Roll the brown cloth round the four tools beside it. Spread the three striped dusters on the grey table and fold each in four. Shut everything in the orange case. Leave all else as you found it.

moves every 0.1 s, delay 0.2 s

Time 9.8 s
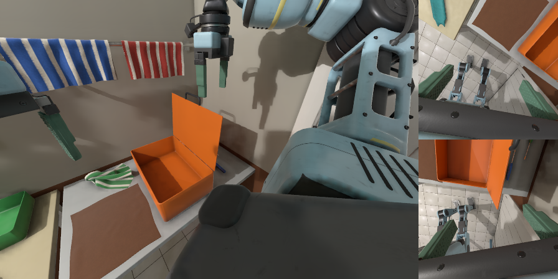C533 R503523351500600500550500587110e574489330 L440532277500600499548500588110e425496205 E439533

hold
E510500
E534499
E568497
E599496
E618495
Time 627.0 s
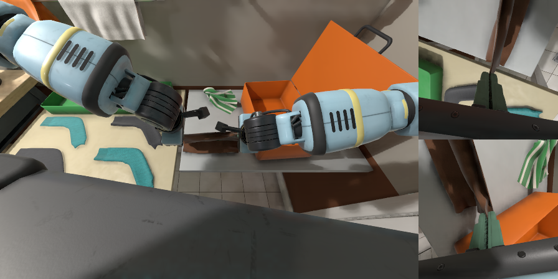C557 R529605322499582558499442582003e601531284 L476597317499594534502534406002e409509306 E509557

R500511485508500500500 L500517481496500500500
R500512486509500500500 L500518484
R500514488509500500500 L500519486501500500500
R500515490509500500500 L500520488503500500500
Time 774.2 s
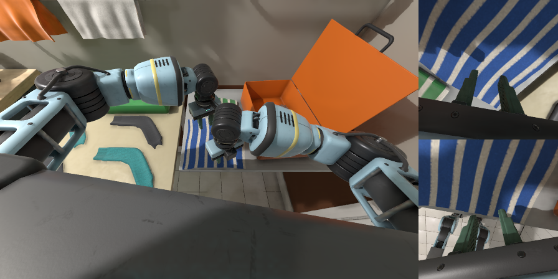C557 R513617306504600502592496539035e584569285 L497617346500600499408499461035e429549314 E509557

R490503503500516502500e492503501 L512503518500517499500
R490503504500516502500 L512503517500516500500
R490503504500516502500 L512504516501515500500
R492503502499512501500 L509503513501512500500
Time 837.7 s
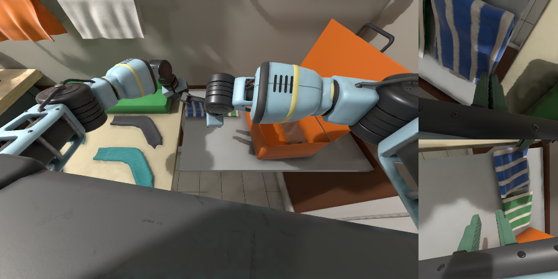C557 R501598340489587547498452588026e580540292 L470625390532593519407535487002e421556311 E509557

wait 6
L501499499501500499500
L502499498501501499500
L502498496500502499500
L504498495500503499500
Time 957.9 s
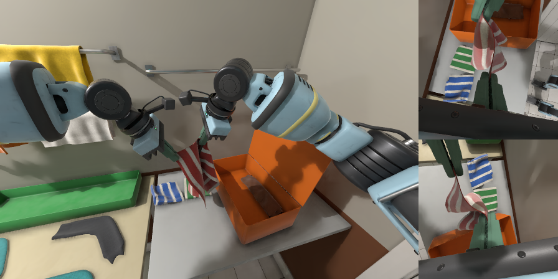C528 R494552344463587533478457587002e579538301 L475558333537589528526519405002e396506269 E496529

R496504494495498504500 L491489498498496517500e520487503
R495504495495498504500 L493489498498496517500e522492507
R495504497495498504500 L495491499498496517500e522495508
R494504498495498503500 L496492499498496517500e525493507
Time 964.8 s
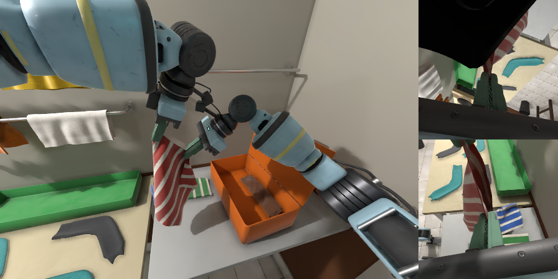C528 R481559338423564497475476594003e578560300 L465540328452587510524524406002e432495274 E495529

R504505503
R504505503e505500499
R504506503
R504506503
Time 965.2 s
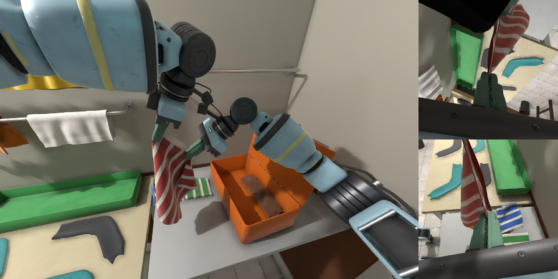C528 R482561338423564496475475594003e580561300 L465540328452587510524524406002e432495274 E496529

R504506503
R504506502
hold
hold
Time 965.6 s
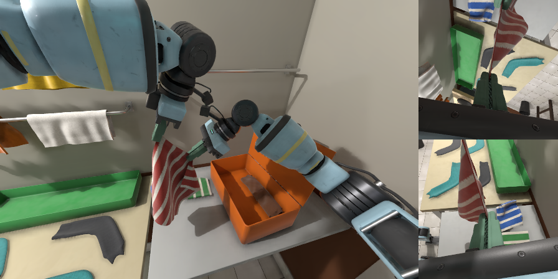C528 R484563339423564496475476594003e581562299 L465540328452587510524524406002e432495274 E496529

hold
hold
hold
hold
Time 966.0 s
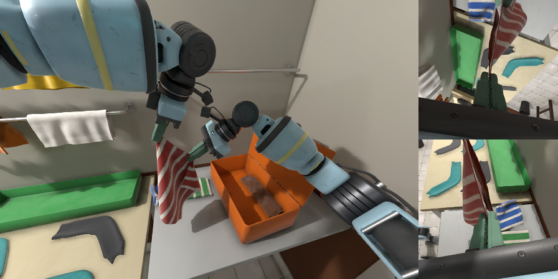C528 R484563339423564496475476594003e581562299 L465540328452587511524524406002e432495274 E496529

hold
hold
hold
hold
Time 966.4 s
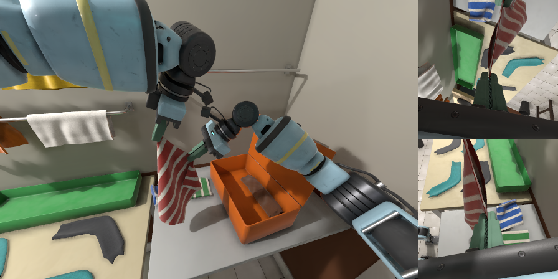C528 R484563339423564496475476594003e581562299 L465540328452587511524524406002e432495274 E496529

hold
hold
hold
hold
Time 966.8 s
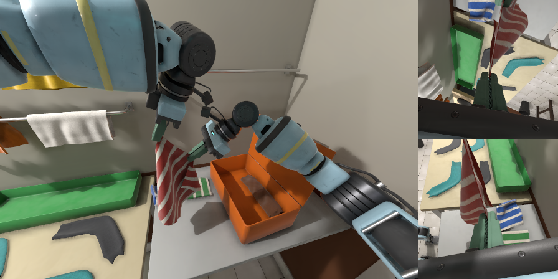C528 R484563339423564496475476594003e581562299 L465540328452587510524524406002e432495274 E496529

hold
hold
hold
hold
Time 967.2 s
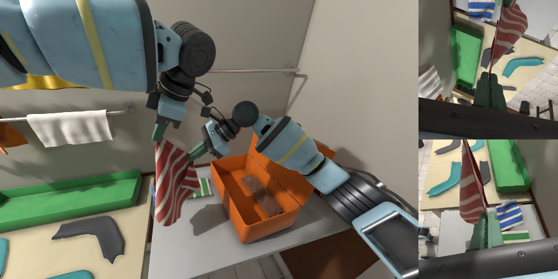C528 R484563339423564496475476594003e581562299 L465540328452587510524524406002e432495274 E496529

hold
hold
hold
hold
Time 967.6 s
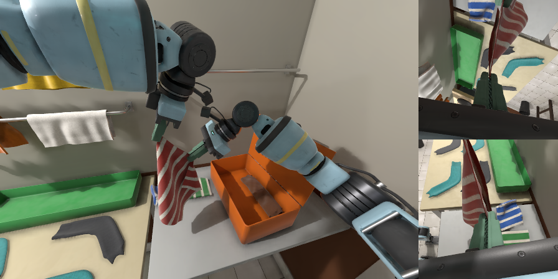C528 R484563339423564496475476594003e581562299 L465540328452587510524524406002e432495274 E496529

hold
hold
hold
hold
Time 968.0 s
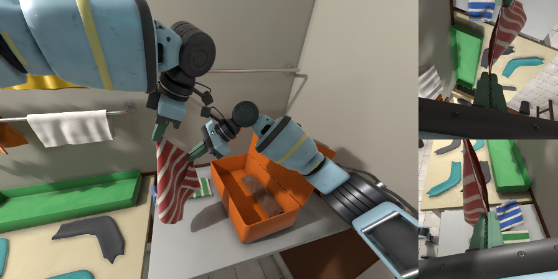C528 R484563339423564496475476594003e581562299 L465540328452587510524524406002e432495274 E496529

hold
hold
hold
hold
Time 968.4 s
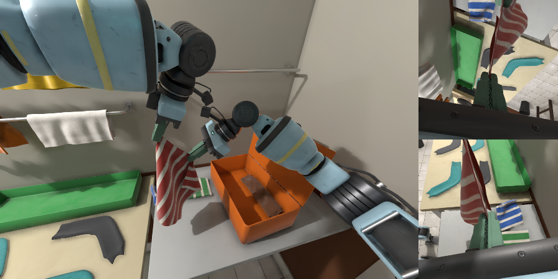C528 R484563339423564496475476594003e581562299 L465540328452587510524524406002e432495274 E496529

hold
hold
hold
hold
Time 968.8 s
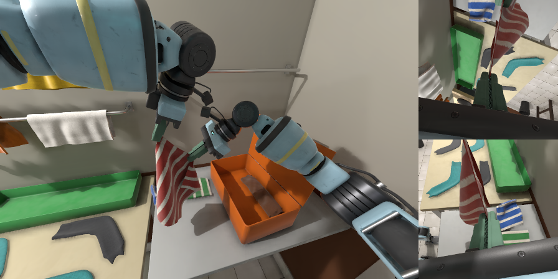C528 R484563339423564496475476594003e581562299 L465540328452587510524524406002e432495274 E496529

hold
R498501500500499502490
R496501500500498504500
R494501499499498505500
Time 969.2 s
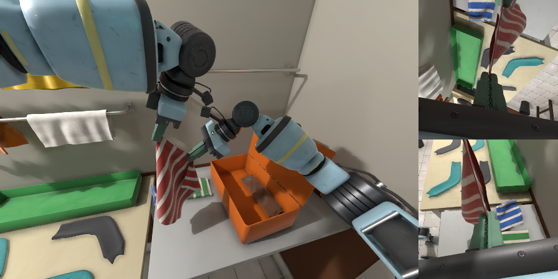C528 R483563339422563496475475594003e581562299 L465540328452587511524524406002e432495274 E496529

R493501498499499506510
R495500499499499505508
R497499499499499502512
hold
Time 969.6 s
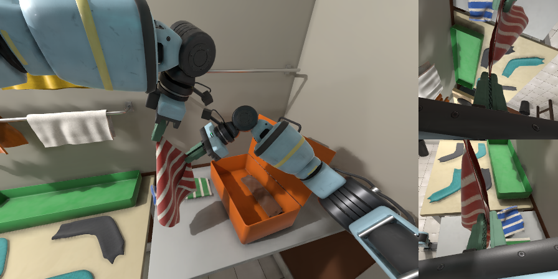C528 R481564339418557494475475593010e580566299 L465540328452587510524524406002e432495274 E496529

hold
hold
R501500500500500500509
R501501500
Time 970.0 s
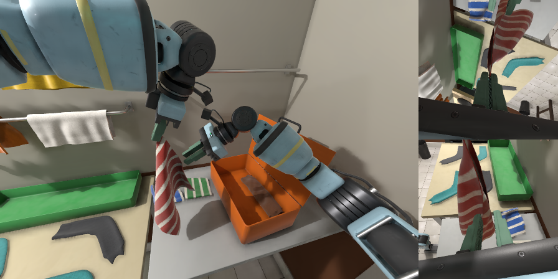C528 R481564339418557493475475593020e579566299 L465540328452587510524524406002e432495274 E496529

R501503500500500501503
R505509500499500501500
R509515500497500502500
R512519500496499502500
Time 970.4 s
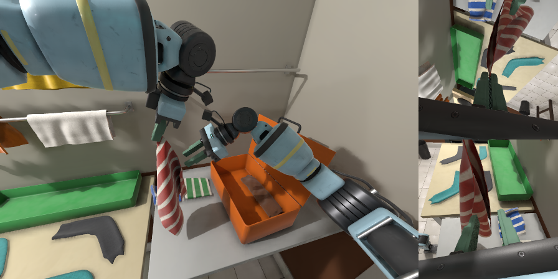C528 R482565339418556493475475594032e580567298 L465540328452587510524524406002e432495274 E496529

R513522501495499503504
R514523501495499503500
R513523500495499503500
R511519500496499502500
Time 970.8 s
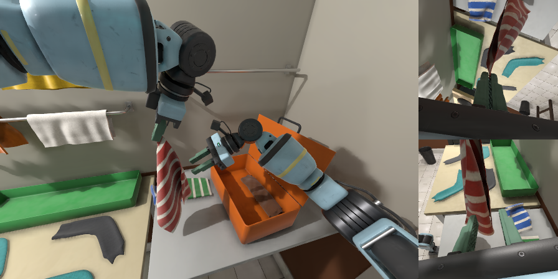C528 R487574339415552488475481595036e584574295 L465540328452587510524524406002e432495274 E496529

R508514500497500501500e507506496
R504508500
hold
R500500500
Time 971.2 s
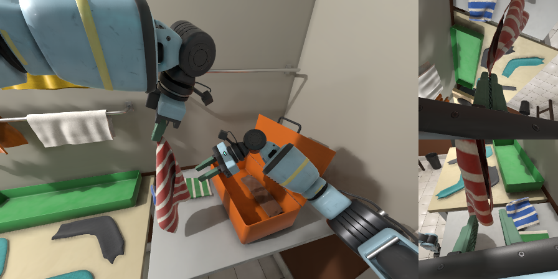C528 R491581339415550485475485596036e587578293 L465540328452587510524524406002e432495274 E496529

hold
hold
hold
hold
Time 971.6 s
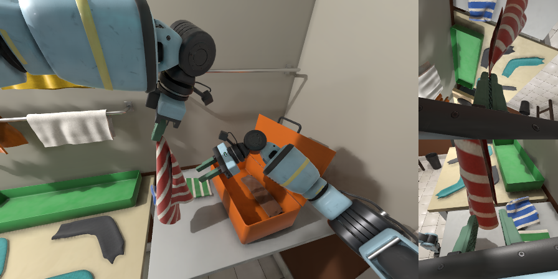C528 R491581339415550485475485595036e587578293 L465540328452587510524524406002e432495274 E496529

hold
hold
hold
hold
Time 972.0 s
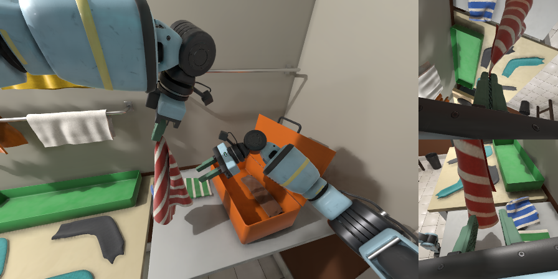C528 R491581339415550485475485596036e587578293 L465540328452587510524524406002e432495274 E496529

hold
hold
hold
hold
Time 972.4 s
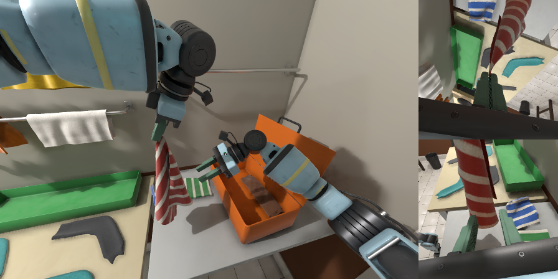C528 R491581339415550485475485596036e587578293 L465540328452587510524524406002e432495274 E496529

hold
hold
hold
hold
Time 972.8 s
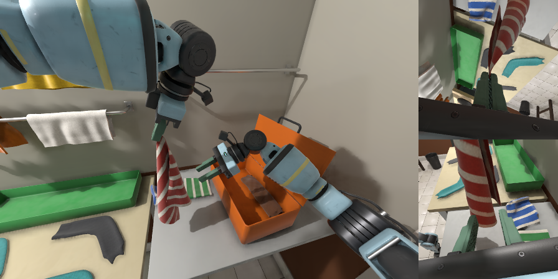C528 R491581339415550485475485595036e587578293 L465540328452587510524524406002e432495274 E496529

hold
hold
hold
hold
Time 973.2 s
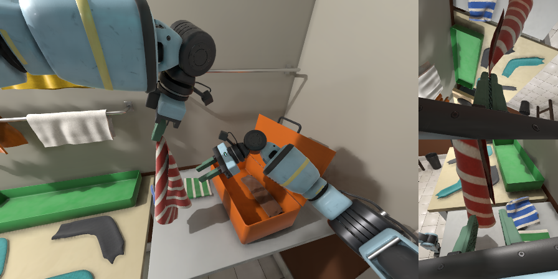C528 R491581339415550485475485595036e587578293 L465540328452587510524524406002e432495274 E496529

hold
hold
hold
hold
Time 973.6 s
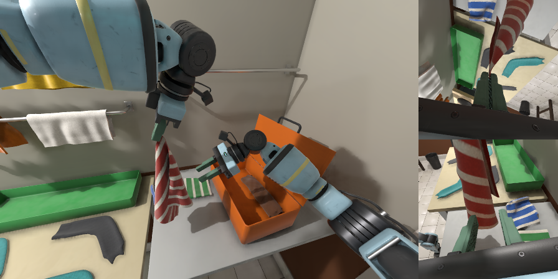C528 R491581339415550485475485595036e587578293 L465540328452587510524524406002e432495274 E496529

hold
hold
hold
hold
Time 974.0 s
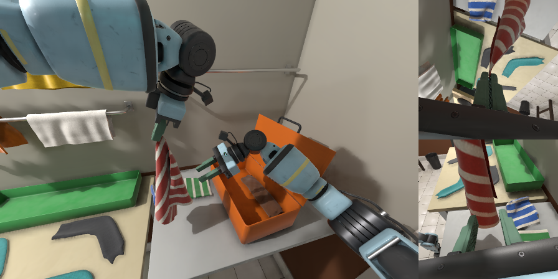C528 R491581339415550485475485595036e587578293 L465540328452587510524524406002e432495274 E496529

hold
hold
hold
hold
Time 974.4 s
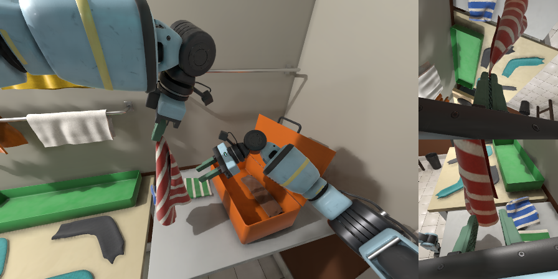C528 R491581339415550485475485595036e587578293 L465540328452587510524524406002e432495274 E496529

hold
hold
hold
hold
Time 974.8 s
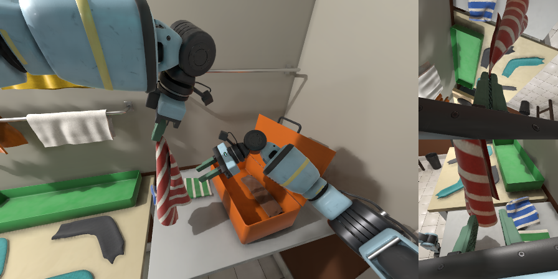C528 R491581339415550485475485596036e587578293 L465540328452587510524524406002e432495274 E496529

hold
hold
hold
hold
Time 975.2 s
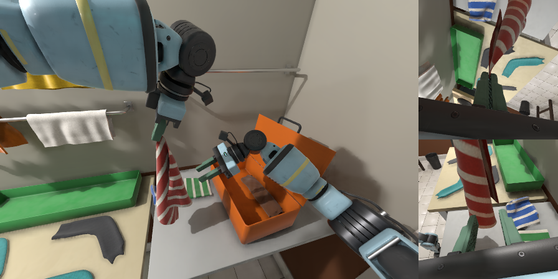C528 R491581339415550485475485595036e587578293 L465540328452587510524524406002e432495274 E496529

hold
hold
hold
hold
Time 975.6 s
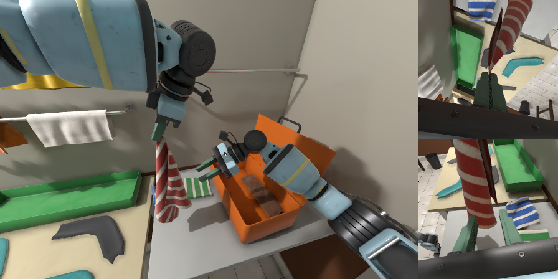C528 R491581339415550485475485596036e587578293 L465540328452587510524524406002e432495274 E496529

R500500499502500500500 L500499500
R501501497506502499500 L501498500
R502502495510504498500 L502496500
R503503492513505497500 L503495500e504496497
R502503491516506497500 L503494500
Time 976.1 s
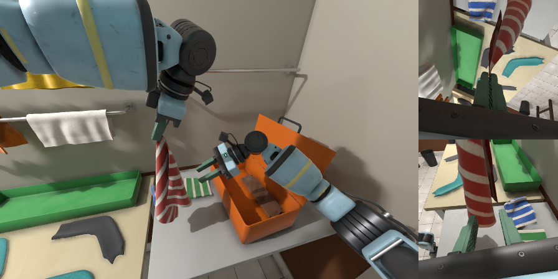C528 R491581338415552492477477595036e590578292 L465539328452587510524524406002e432495274 E496529

R502502491518506497500 L502493500500499500500
R503502491518506497500 L502494501
R503502491517506497500 L502494501
R503502491517507496500 L503494501
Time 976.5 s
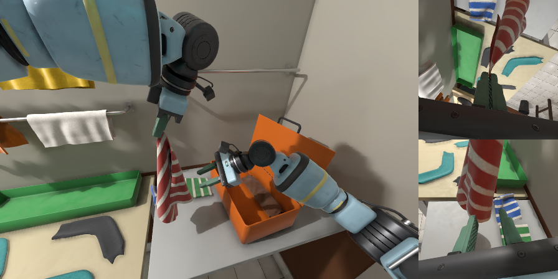C528 R492582333417555513483455588036e598579288 L466536329452587510525524406002e434494274 E495529

R503502491517507496500 L503493500
R503502490517506497500 L503494500
R503501490517506497500 L503494501
R503500491517506496500 L502494501
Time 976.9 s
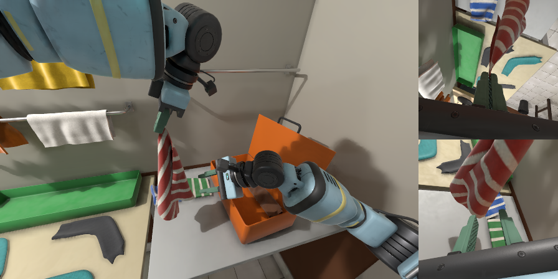C528 R493583329422553534488434575036e603581284 L468534329452587510525524406002e436493273 E496529

R504501491518507496500 L502494501501500500500
R504501490518507497500 L502494501
R503501489517507497500 L503493500
R503500491517507497500 L503493500
